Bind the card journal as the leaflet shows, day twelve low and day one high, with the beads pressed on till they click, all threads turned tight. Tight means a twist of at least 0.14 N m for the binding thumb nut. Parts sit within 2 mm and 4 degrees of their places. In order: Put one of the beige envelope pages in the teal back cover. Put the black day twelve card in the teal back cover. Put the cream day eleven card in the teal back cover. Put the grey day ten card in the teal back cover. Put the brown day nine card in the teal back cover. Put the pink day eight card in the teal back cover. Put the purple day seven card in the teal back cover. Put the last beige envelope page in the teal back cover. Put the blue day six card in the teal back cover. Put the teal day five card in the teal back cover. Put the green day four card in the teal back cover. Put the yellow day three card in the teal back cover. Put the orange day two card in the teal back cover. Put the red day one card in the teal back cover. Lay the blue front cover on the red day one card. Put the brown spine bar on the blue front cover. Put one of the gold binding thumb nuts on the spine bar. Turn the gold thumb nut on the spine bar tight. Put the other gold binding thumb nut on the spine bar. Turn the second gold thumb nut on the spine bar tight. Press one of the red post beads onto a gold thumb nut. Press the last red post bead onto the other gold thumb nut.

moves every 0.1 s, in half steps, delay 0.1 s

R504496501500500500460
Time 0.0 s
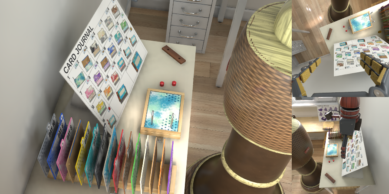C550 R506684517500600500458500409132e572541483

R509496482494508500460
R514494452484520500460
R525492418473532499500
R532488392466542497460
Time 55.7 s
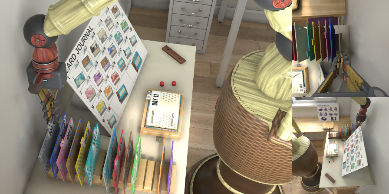C550 R446722419500598482401502513002e539607446

R506390518
R513378520500500502500
R525386523
R550414529
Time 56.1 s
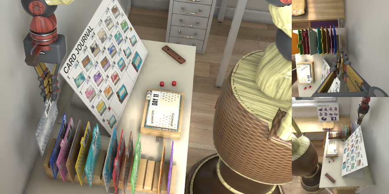C550 R448700423498598482401500513002e549597449

R578446534
R606480537
R622498541
R629510545
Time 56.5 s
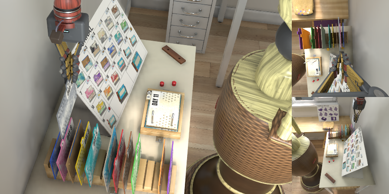C550 R468694430498598482401500513002e566585453

R626514549
R620522556
R614532562
R608540569
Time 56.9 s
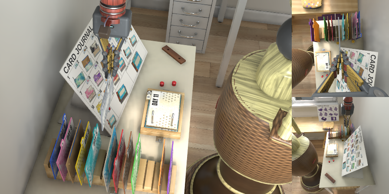C550 R492699442498598482401500513002e585578458

R605544574502500500500
R604546576
R603546574
R595552572
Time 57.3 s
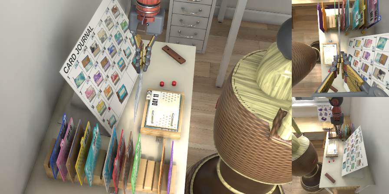C550 R514709457497598482401499513002e597576461

R582560568
R564572566
R545578559
R533576548
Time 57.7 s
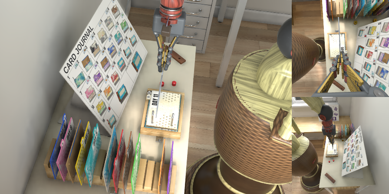C550 R527724470497598481401500513002e596578465

R522562537
R513542522
R508524510502500500510
R505510503502500500507
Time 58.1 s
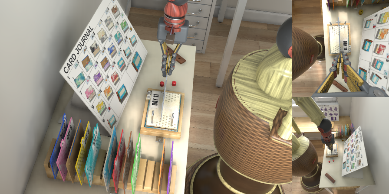C550 R530735475498598482401500513002e590582469

hold
hold
hold
hold
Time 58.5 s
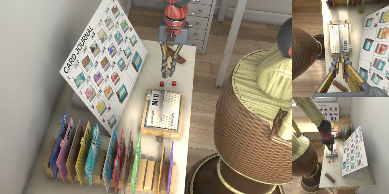C550 R530735475497598483401500513013e589582469

R502498500496500501500
R503506503475500502500
R505514505451500504500
R504520507430500507500
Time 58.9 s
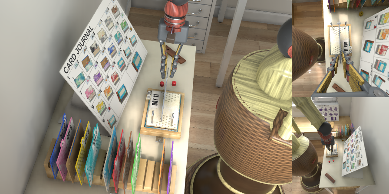C550 R530737475496594466401501513013e585585475

R502520507418500512500
R500518508416502514500
R502516507420502513500
R505514505425502510500
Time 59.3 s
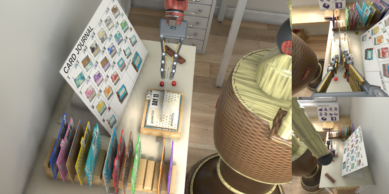C550 R530741477490560421401500513013e570604502

R505514503427502510500
R503514505432502509500
R503512505438500509500
R503510503451500506500
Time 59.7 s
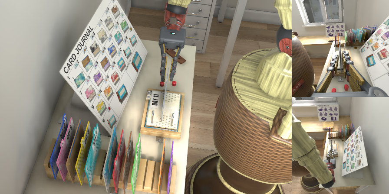C550 R530744479488516402401500513013e560633524

R504506499468502504500
R503502497483502502487
R503498497491500502500
hold
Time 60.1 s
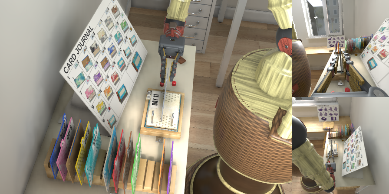C550 R531745480487500401401500513013e557644528

R500498500500500500500
hold
hold
hold
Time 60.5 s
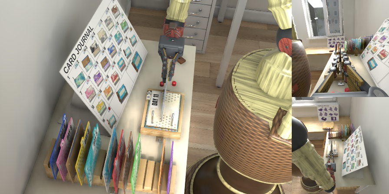C550 R531745480487500401401500513002e557644529

hold
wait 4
R501496494
R500496494
hold
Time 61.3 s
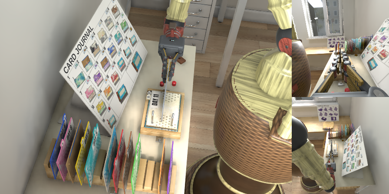C550 R530745479487500401401500513002e557644528

hold
R502498499
hold
R502492499500500492500
R500484498500500477500
R498478500499502454500
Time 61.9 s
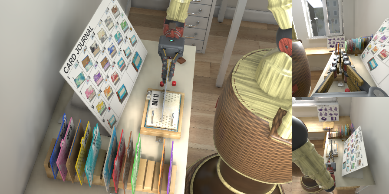C550 R530744479487500401401504513002e557642528

R496478499497502431500
R496480499497504417500
R497480497498504411500
R496480499499506409500
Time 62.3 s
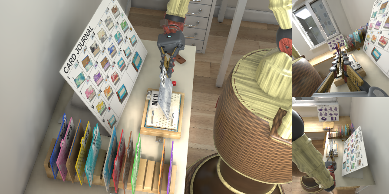C550 R529740479486505401416552514002e558635526

R496482499497508408500
R497482497496510410500
R497484497496510410500
R498486491498510425500
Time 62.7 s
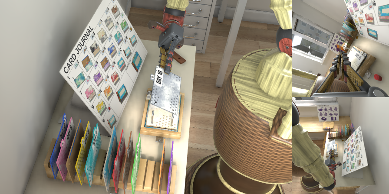C550 R528737479486512402466593516002e558628524

R498492485498508444500
R498498477498504467500
R496502474
R498502483
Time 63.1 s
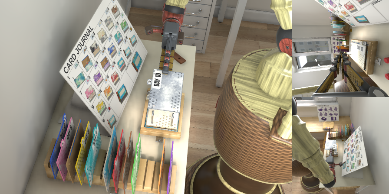C550 R528736476487515402502599515002e557626522

R502500492
hold
hold
hold
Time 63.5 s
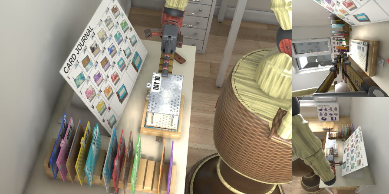C550 R527737474487515402501599515002e557626522

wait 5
R500500498
R500506498500502500500
R502512499
R502514499
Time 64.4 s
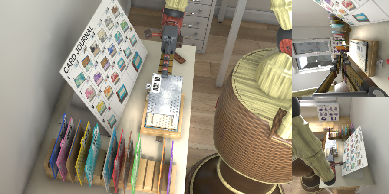C550 R527739474486515402502599515002e556628522

R502514499
R500514498
R500508498
hold
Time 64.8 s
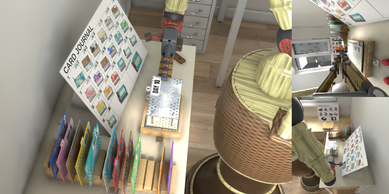C550 R527742474486515402502599515002e555631523

hold
R502514499
R502534499
R502548499
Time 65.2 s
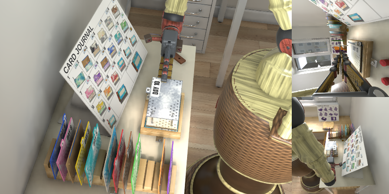C550 R527745474486515402502599515002e554634524

R500548500
R502536499
R502522499502500499510
R502508499502500499507
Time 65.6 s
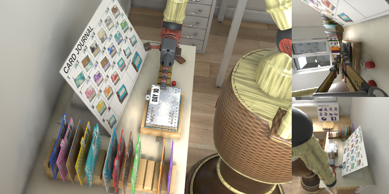C550 R527754474487515402502599515002e552641527

hold
R500498498
hold
hold
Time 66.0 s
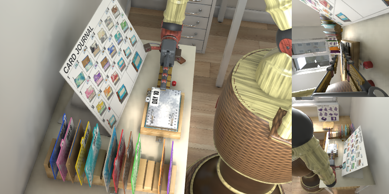C550 R527754474487515402502599515013e552641527

hold
hold
R503498513
R505498528
R506496541
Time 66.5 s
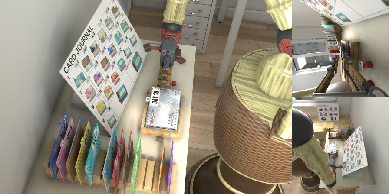C550 R527754476487515402502599515013e553642528

R506492541501500504500
R498478508508496518500
R486462465514492535500
R475444430520486551500
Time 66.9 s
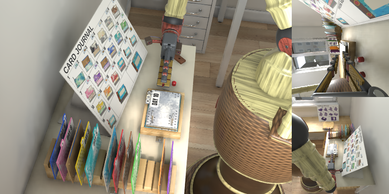C550 R527752481487517402493598518013e554637527

R469434412525482564500
R466430409526478569500
R464432406526478569500
R456442404524476566500
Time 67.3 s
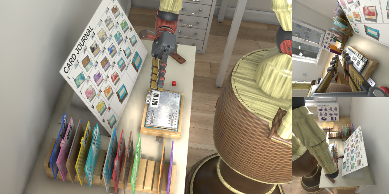C550 R520739463489529405449581531013e554617506

R454454399523474564500
R450470396523470564500
R450484396523468564500
R453496401522470559500
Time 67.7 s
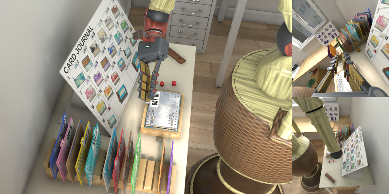C550 R510731441492541409414543527013e555606485

R459506411518472552500
R474510433513480538500
R484510459507488522500
R494506482503496511500
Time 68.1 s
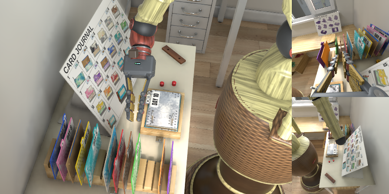C550 R502733424493549413402510514013e553605473

hold
hold
hold
hold
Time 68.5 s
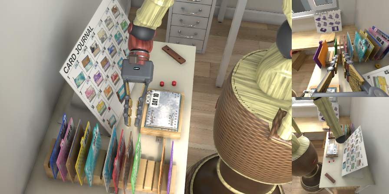C550 R502734423492550414401507513013e553606473

hold
hold
R503496503
hold
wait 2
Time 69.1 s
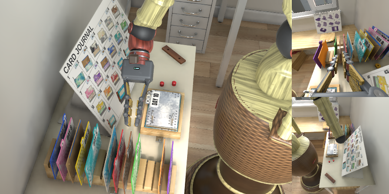C550 R502733423492550414401507513013e553606473

R503504488
R502512476
R501520465
R499520463
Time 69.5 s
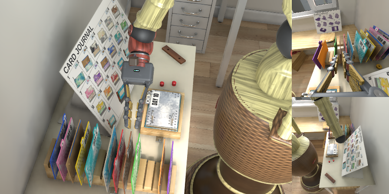C550 R502736419492550414401507513013e551608470

R501512471
R502504484
hold
hold
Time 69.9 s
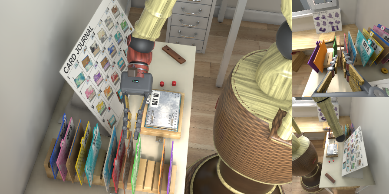C550 R501739414492550414401507513013e550609468

hold
R502498500500500500487
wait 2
R502496500
hold
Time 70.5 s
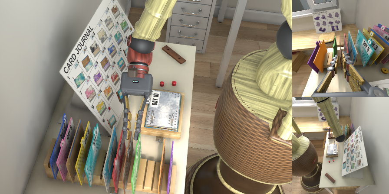C550 R501739414492550414401507513011e550609468

hold
hold
hold
hold
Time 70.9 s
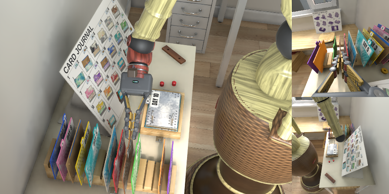C550 R501739414492550414401507513002e550609468

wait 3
R504496501
hold
hold
R504476509
R503454519
R506436541
